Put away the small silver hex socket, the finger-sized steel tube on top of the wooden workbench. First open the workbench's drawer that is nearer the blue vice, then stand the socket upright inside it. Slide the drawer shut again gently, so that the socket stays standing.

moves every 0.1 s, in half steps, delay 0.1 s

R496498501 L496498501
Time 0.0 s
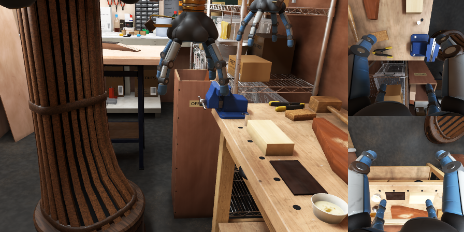C521 R509549445500600500566500575196t500390679i609500679m500609679r391500679e407491427 L589532554500600500434500425196t500610679i610500679m500390679r390500679e553480651

R497498499i503500499r497500499
Ri513500494r487500494
Ri523500489r477500489
Ri526500486r474500486
Ri522500486r478500486
Ri516500488r484500488
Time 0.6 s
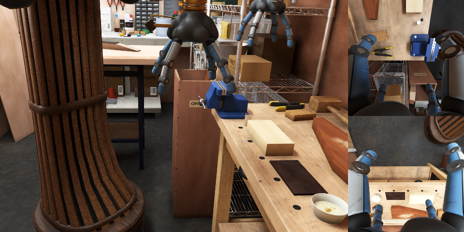C521 R509548445499600500566500575196t500390679i630500670m500609679r370500670e407491427 L589532554500600500434500425196t500610679i610500679m500390679r390500679e553480651

hold
hold
R496500501501500497500t500501500 Lt500499500i499500500m500501500r501500500
R496510505504502492500t500506500m500494500 L496498498t500494500i494500500m500506500r506500500e502490492
R494520509509506484500t500511500m500489500 L495500496t500488500i488500500m500512500r512500500e502484489
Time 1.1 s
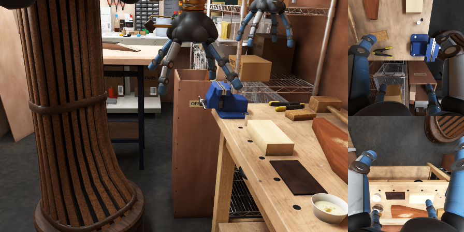C521 R509549445501600500566499575196t500391679i645500658m500609679r355500658e407491427 L589532554500600500434500425196t500609679i609500679m500391679r391500679e553480651

R492534513512508475500t500512500m500489500 L493500493t500489500i488500500m500512500r512500500e503482486
R493542515516508470500t500509500m500489500 L490502490t500491500i489500500m500511500r511500500e503486486
R493546517516510467500t500506500m500489500 L489506488t500494500i489500500m500511500r511500500e502494489
R494546519516510467500t500505500m500489500 L491508487t500495500i489500500m500511500r511500500
R494544519516510467500t500505500m500489500 L489510484t500495500i489500500m500511500r511500500
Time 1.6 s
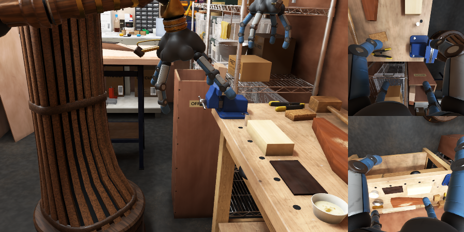C521 R509559450526596511568473568166t500406679i646500658m500592679r354500658e391507424 L588534552500600500434500425166t500594679i591500679m500409679r409500679e553476650

R495544518516510467500t500507500m500489500 L487514482t500493500i489500500m500511500r511500500
R494546519518508466500t500507500m500489500 L485516479t500492500i489500500m500511500r511500500
R494548519518508466500t500508500m500489500e427602536 L486516476t500491500i488500500m500512500r512500500
R495548518516510467500t500508500m500489500 L483518473t500491500i488500500m500512500r512500500
R496546519516510467500t500508500m500489500 L482520471t500491500i488500500m500512500r512500500
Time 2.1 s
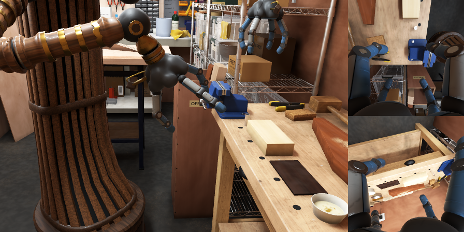C521 R510572455556580522561443556140t500416679i646500658m500576679r354500658e371534429 L585538546500600500434500425138t500583679i575500679m500425679r425500679e554478646

R498546521516510467500t500508500m500488500 L482520471t500491500i488500500m500512500r512500500
R499546520516510467500t500508500m500488500 L482520471t500491500i488500500m500512500r512500500
R500546522516510467500t500508500m500488500 L482522471t500491500i488500500m500512500r512500500
R502548520516510467500t500509500m500487500e459588589 L482522471t500489500i488500500m500512500r512500500
R505548521516510467500t500511500m500487500e467580589 L482520471t500488500i488500500m500512500r512500500
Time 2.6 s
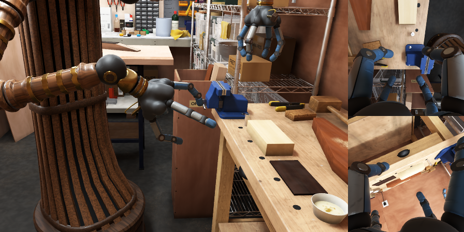C521 R511584461579555526543419540110t500429679i646500658m500559679r354500658e354562449 L581545538500600500434500425107t500569679i557500679m500443679r443500679e556481640

R506548523516510467500t500512500m500487497 L482520471t500488500i487500500m500513500r513500500
R508546522517510469500t500512499m500487491 L482522471t500487500i487500500m500513500r513500500
R512544521517510469500t500513499m500488488 L482522471t500487500i487500500m500513500r513500500
R514546520514510468500t500513500m500488487 L483520473t500487500i487500500m500513500r513500500
R515546521514510468500t500511497m500490491 L485516474t500487500i487500500m500513500r513500500
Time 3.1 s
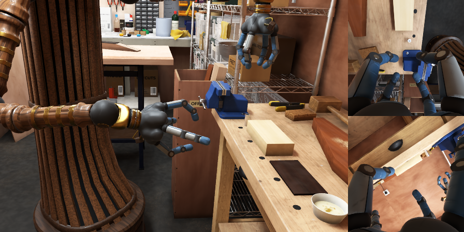C521 R515596467594524524519405523072t500447679i646500658m500538669r354500658e348582475 L576551529500600500434500425069t500549679i539500679m500461679r461500679e557484633

R518544522514510468500t500511492m500496495e535552607 L487514477t500487499i494500499m500506499r506500499
R520542522516510467500t500511487m500497498e548544605 L486514480t500487499i494500499m500506499r506500499
R524540520516510467500t500512487e563538605 L487514482t500493500i498500499m500502499r502500499
R525534519516510470500t500509494m500497499e574528597 L489512484t500496498i489500496m500511496r511500496
R520524515511508478500t500505501i496500503m500490495r504500503e561516567 L492506488t500499500i499500500m500501500r501500500
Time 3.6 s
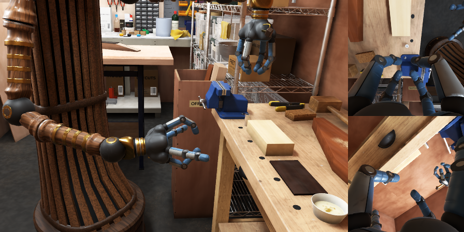C521 R521606471598494517492401509048t500464666i646500658m500531663r354500658e358595504 L574555524500600500434500425041t500532679i529500679m500471679r471500679e557486627

R511516509507506485500t500497503i500500499m500500501r500500499e545508540 L494502495t500499500i499500500m500501500r501500500
R507510507505504489500t500499497i501500499m500502501r499500499e533504523 L495500496t500491497i491500496m500509496r509500496
R506508508505504489500t500501496e530502516 L494500495t500500501i502500501m500498501r498500501
R506510508505502489500i500500501m500496498r500500501e523500501 L494500495t500499500i500500501m500500501r500500501
R507512507505504489500t500506497i494500505m500488494r506500505e517498483 L495500496t500495498i493500497m500507497r507500497
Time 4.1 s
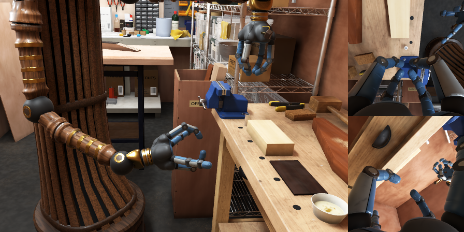C521 R526611474597477510476403502042t500468663i646500657m500530662r354500657e370598516 L573557522500600500434500425030t500527677i522500676m500478676r478500676e557487625

R511512509505504489500t500502499i500500501m500499500r500500501 L495500496t500499501i504500502m500496502r496500502
R513512508506504491500t500500501m500505502 L495500496t500498500i498500499m500502499r502500499
R516512509506502491500t500498501i504500497m500508504r496500497 L495502496t500503502i508500503m500492503r492500503
R518512509504502492500 L495502496t500501501
R517510507501502494500 L495500496
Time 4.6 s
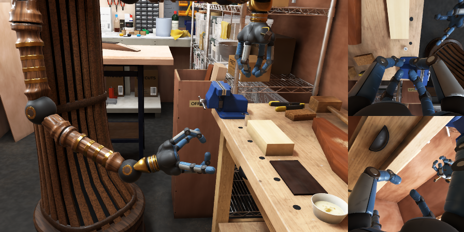C521 R529614476594468507468405498039t500470663i645500658m500529662r355500658e375597511 L572557521500600500434500425030t500526678i523500677m500477677r477500677e557487624

R513508505
R507502503 L496498498
hold
hold
L496498501
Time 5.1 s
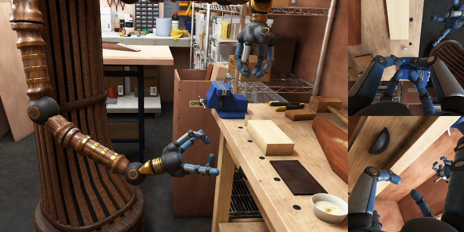C521 R533616477594466506466406498041t500470663i646500658m500530663r354500658e379595506 L572558520500600500434500425035t500527679i527500679m500473678r473500678e557488623

hold
hold
R493496500 L496496501
L493496500
hold
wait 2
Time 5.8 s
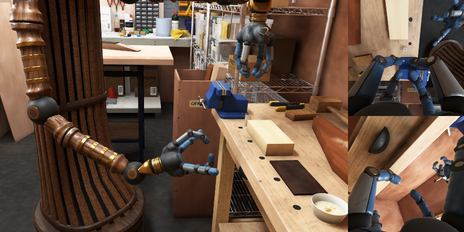C521 R533616477594466506466406498041t500470663i646500658m500530663r354500658e378596507 L571558520500600500434500425035t500527679i527500679m500473678r473500679e557488624

hold
R496502501 L497502499
R496514501e504516499 L497514499e500524493
R497530499e503534501 L497530499e500540493
R497542499e505542497 L497544499e501548494
R497550499e509538492 L497550499e501548494
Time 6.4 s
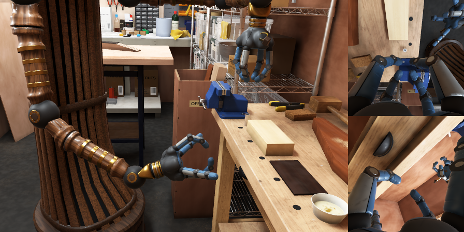C521 R533621477594466506466406498041t500470663i646500658m500530663r354500658e378599508 L571563520500600500434500425035t500527679i527500679m500473678r473500679e557492624

R497546499e506538491 L496546501e501546494
R497540499e503540493 L496540501e501544494
R494540499e502540496 L496540501e501546494
R496540501e502540496 L497538499e500544493
R497538499e502540496 L497538499e500544493
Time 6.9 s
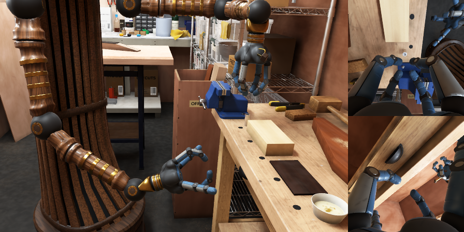C521 R532634477594466506466406498041t500470663i646500658m500530663r354500658e379611507 L571576520500600500434500425035t500527679i527500679m500473678r473500679e557504624

R497534499e501540497 L497534499e501542494
R497524499e497540499 L497524499e501536494
Re499522498
hold
hold
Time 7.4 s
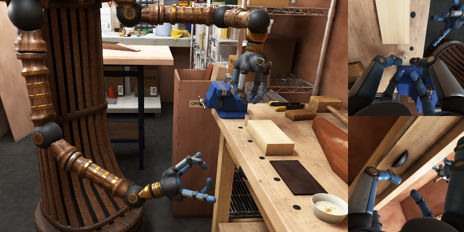C521 R533641477594466506466406498041t500470663i646500658m500530663r354500658e378621508 L572583520500600500434500425035t500527679i527500679m500473678r473500679e557513624

hold
hold
R509500503 L497512499
R521498505 L499522498
R532496507 L499530496
R537494508 L499536496
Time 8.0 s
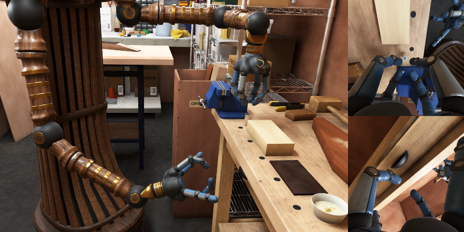C521 R534641477594466506466406498041t500470663i646500658m500530663r354500658e380620506 L572584520500600500434500425035t500527679i527500679m500473678r473500679e557514623

R538496510 L498538497
R540496509 L499534498
R543494509 L497528499
R543494509 L497524499
R543496509 L497522499
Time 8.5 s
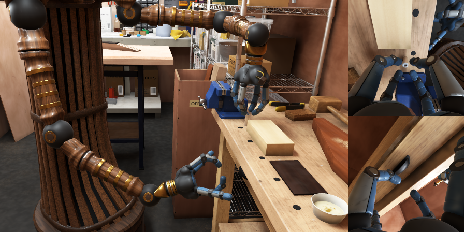C521 R547640480594465506465406498041t500470663i646500658m500530663r354500658e392617504 L572595519500600500434500425035t500527679i527500679m500473678r473500679e557519622

R545498508 L497524499
R547496504 L497526499
R541496503 L497522499
R534496503 L496516501
R523496501e539484507 L496506501
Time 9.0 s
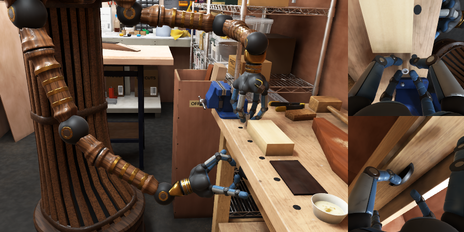C521 R560639481594465506465406498041t500470663i646500658m500530663r354500658e407613505 L572602519500600500434500425035t500527679i527500679m500473678r473500679e557523622

R513496501e530488508
R506498501
L498498501
R497498499
hold
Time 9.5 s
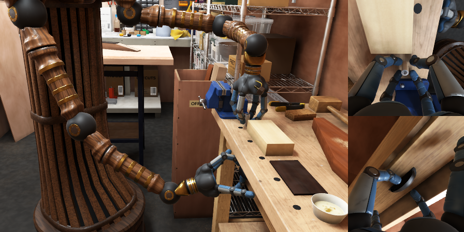C521 R564639482594466506466406498041t500470663i646500658m500530663r354500658e412610506 L572603519500600500434500425035t500527679i527500679m500473678r473500679e557523622

R497496499t500501500m500499500 Lt500499500
Rt500505500m500495500 Lt500495500i496500500m500504500r504500500
R500494500
Rt500505500m500495500 Lt500495500i495500500m500504500r505500500
R500494500t500504500m500495500e512496506 Lt500495500i495500500m500505500r505500500
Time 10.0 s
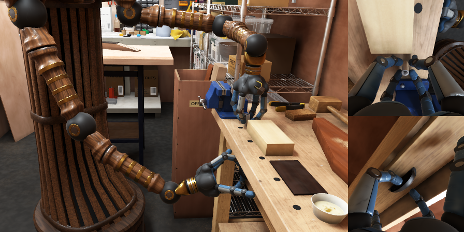C521 R565639482594466506466406498033t500474663i646500658m500526663r354500658e412610506 L572603519500600500434500425028t500523679i524500679m500476679r476500679e557523622

R500494500t500504500m500495500e513496508 Lt500495500i495500500r505500500
R501494502t500504500m500495500e512496504 Lt500495500i495500500m500505500r505500500
Rt500505500m500501500e513494501 Lt500495500i495500500m500505500r505500500
R501500502t500505500 L497498499t500495500i495500500m500505500r505500500
Rt500505500 Lt500499500i495500500m500503500r505500500
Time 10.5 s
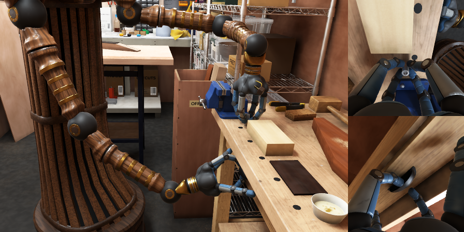C521 R565638482594466506466406498023t500480663i646500658m500523663r354500658e413611508 L572603519500600500434500425016t500516679i518500679m500481679r482500679e557523622

R497500499t500505500e511496505 Lt500498499i497500499m500503499r502500499
R494500499t500505500e507498507 Lt500489493i484500491m500516491r515500491
R494502502t500505500e508498504 Lt500480488i473500482m500528482r527500482
R493500500t500506500e507498503 Lt500475484i466500475m500535475r533500476
R493500500t500506499e505498504
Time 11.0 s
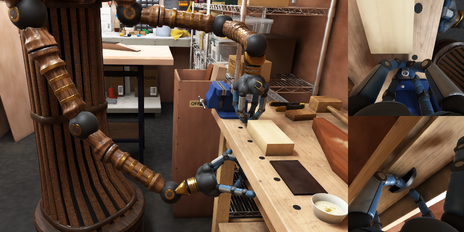C521 R565639482594466506466406498020t500486664i646500658m500526664r354500658e414611510 L572603519500600500434500425011t500514678i516500679m500483679r485500678e557523622

R493498500t500507498e505498504 Lt500477485
R490498500t500505495i499500501m500494496r501500501e502498503
R487498499i498500502r502500502e501500504
R486496500t500506494i497500503m500493497r503500503e496502505
R482498498t500508494i496500503m500494497r504500503e492506506
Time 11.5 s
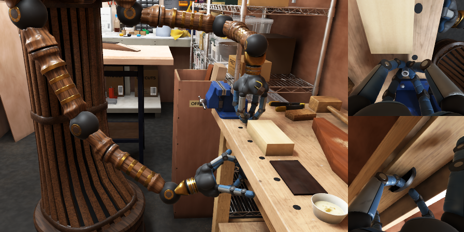C521 R564639482594465506465406498017t500487666i645500659m499523662r355500659e414611511 L572603519500600500434500425011t500513678i515500678m500483679r485500678e557523622

R477500499t500509493i496500503m501493496r504500503e488508508
R470500499t500510492i497500502m500493495r503500502e481510508 L496488501
R463500499t500512491i494500505m500492495r506500505e474514511 L496474501
R452502497i494500505m500497499r506500505e463518516 L492456498
R438504494501500502500t500517487i494500504m500497500r506500504 L487440495
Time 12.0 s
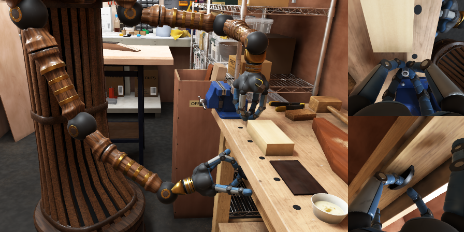C521 R561638482593465506465406498015t500481672i639500664m500516658r361500664e410613514 L572600519500600500434500425011t500513678i515500678m500483679r485500678e557522622

R421504494t500518485i498500501m500498499r502500501 L470438484
R408502493t500517487i499500501m500496499r501500501 L449450472
R399498492i498500501m500496498r502500501 L429474461e499498457
R422496493t500512490i496500503m500496498r504500503 L443490467e498508462
R461498496t500513490i498500501m500496498r502500501 L473500485
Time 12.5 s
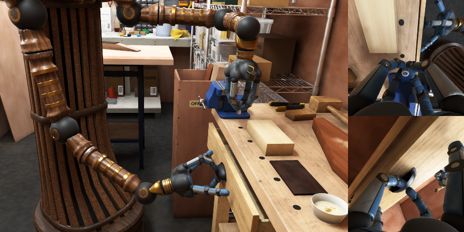C521 R542639480594466506466406498004t500490666i635500667m500513658r365500667e391620520 L562589513500600500434500425011t500513678i515500678m500483679r485500678e557516617

Rt500512490i497500502m500495498r503500502
Rt500512490i497500502m500495498 L499500503
R497498499t500512489i496500502m500494497r504500502
hold
R492498498500500500500t500513489i497500502m500493497r504500502 L493498497
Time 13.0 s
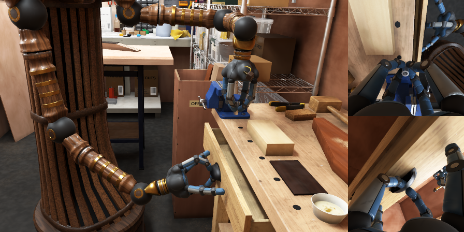C521 R538639480594465506465406498000t500492665i629500670m500512657r371500670e387621521 L559589511500600500434500425011t500513678i515500678m500483679r485500678e557517616

R480498499 L485498493
R459500497t500514488i497500502m500492496r503500502 L470498484
R432500496t500516486i497500502m500491494r503500502 L453496474i467501476m501534475
R409500495i497500501m500490493r503500502 L436498464
R392500492t500517485i497500501m500490493r503500502 L422500457
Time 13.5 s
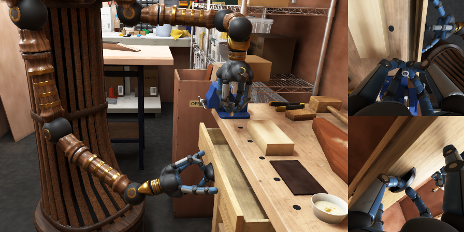C521 R532639480594465506465406498000t500492666i625500673m500510657r375500673e382622523 L554589508500600500434500425011t500513678i515500678m500483679r485500678e557517612

R389502491t500517485i497500501m500489493r503500501 L418508455
R398504493t500517484i497500502m500489492r503500501 L424520457
R415504493t500518484i497500502m500488492r503500501 L438538463
R433504495t500518483i496500502m500487491r503500501 L455556473
R448504495 L473566485e491548480
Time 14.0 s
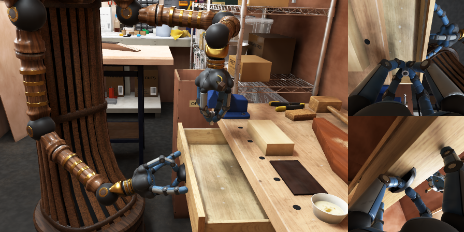C521 R506639478594465506465406498000t500493666i620500675m500510657r380500675e363624531 L533596496500600500434500425011t500514678i515500678m500483678r485500678e555519598

R462504497t500518483i497500501r503500502 L487560495
R473504497 L494548499
L497532499
Ri499500501r502500501 L497518502
hold
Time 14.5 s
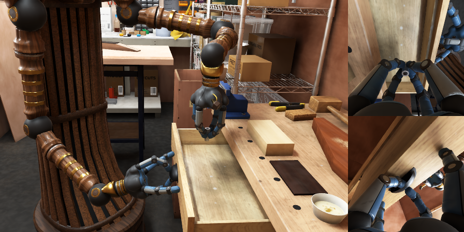C521 R501639478593465506465406498000t500494666i617500676m500510657r383500677e359623533 L531609495500600500434500425011t500514678i515500678m500483678r485500678e553528596

L497498499
hold
hold
L497508499
L497522499
L498542501
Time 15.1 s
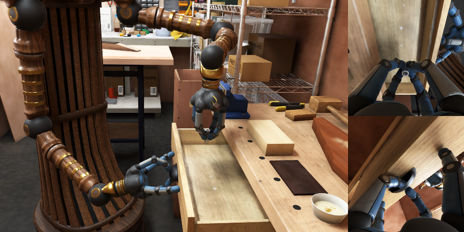C521 R500639478593465506465406498000t500494666i617500677m500510657r384500677e359623533 L531611494500600500434500425011t500514678i515500678m500483678r485500678e553529596

L498560501
L497576499
L497582499
L497574502
L497560502
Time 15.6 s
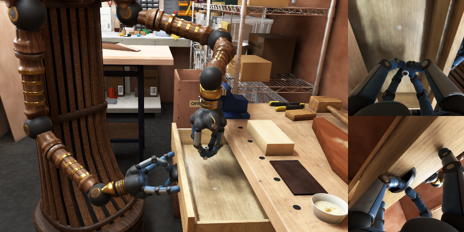C521 R500639478593465506465406498000t500494666i617500677m500510657r384500677e359623533 L531628494499600500434500425011t500514678i515500678m500483678r485500678e551538594

L497544499
L498534501e491528497
L498524501t500478486i467502476m502534476r531499478
L498520501
L497514499
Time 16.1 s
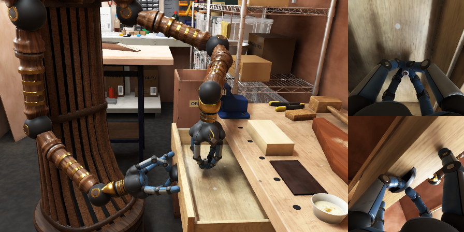C521 R500639478593465506465406498000t500494666i617500677m500510657r384500677e359623533 L531642495500600500434500425011t500514678i516500678m500483678r485500678e548545594

L497508499
L497502499
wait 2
L498502501t500489493i482501489m501518489r517500490
Lt500501500i499500500m500501500r501500500
Li501500500m500499500r499500500
Lt500501500i501500500m500498500r499500500
Lt500501499i502500499m500498499r498500499
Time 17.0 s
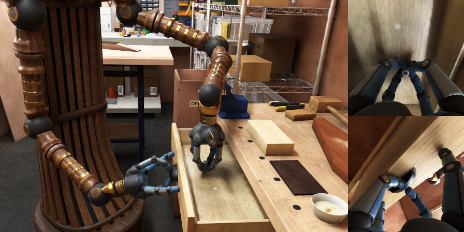C521 R500639478593465506465406498000t500494666i617500677m500510657r384500677e359623533 L531643495500600500434500425014t500516679i517500679m500482679r484500679e548546594

Lt500502499i502500499m500498499r498500499
Lt500510500i509500500m500491500r491500500
L497498499t500512500i510500500m500491500r490500500
Lt500509501i507500501m500494501r492500501
hold
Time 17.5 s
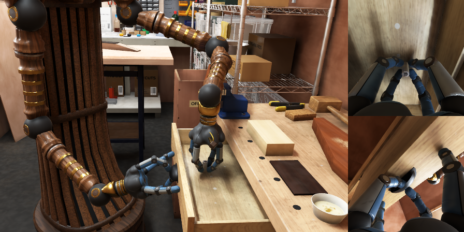C521 R500639478593465506465406498000t500494666i617500677m500510657r384500677e359623533 L531644495500600500434500425030t500524678i524500678m500475678r477500678e548546594

L497492499
L498484501t500499500
L498470501
L497454499
L497436499
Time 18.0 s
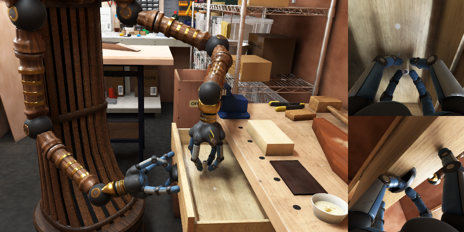C521 R500639478593465506465406498000t500494666i617500677m500510657r384500677e359623533 L531641495500600500434500425035t500527679i527500679m500473679r473500679e549545594

L497420499
L498408501
L497398499
L497396499e509454499
L497398499
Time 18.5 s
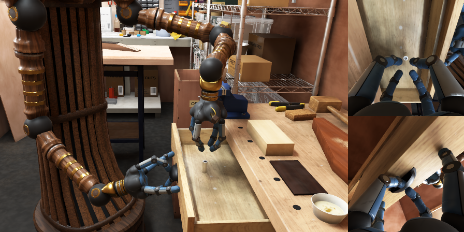C521 R500639478593465506465406498000t500494666i617500677m500510657r384500677e359623533 L531621495500600499434500425035t500527679i527500679m500473679r473500679e552532596

L497410499
L497424499
L497444499
L497462499
L497478499
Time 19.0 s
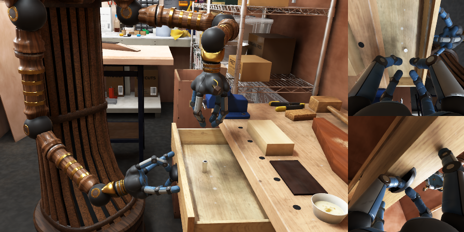C521 R500639478593465506465406498000t500494666i617500677m500510657r384500677e359623533 L531596495500600499434500425035t500527679i527500679m500473679r473500679e554521596

L497490499
hold
hold
R499502498
R512502499
R533502502
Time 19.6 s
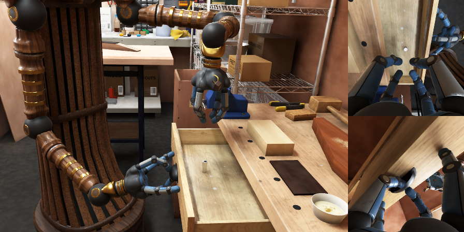C521 R501639478593465506465406498000t500494666i617500677m500510657r384500677e359623533 L531593495500600500434500425035t500527679i527500679m500473679r473500679e554519596

R556502503
R577502503
R589502506
R597500506
R597500506
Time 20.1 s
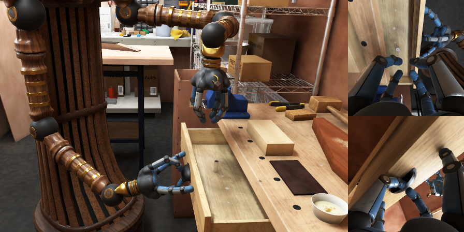C521 R514639479593464506464407498000t500495665i617501677m500511656r384501677e369623528 L530593495500600500434500425035t500527679i527500679m500473679r473500679e554519596

R595500504
R594500506
R594500506
R589500506
R581500505
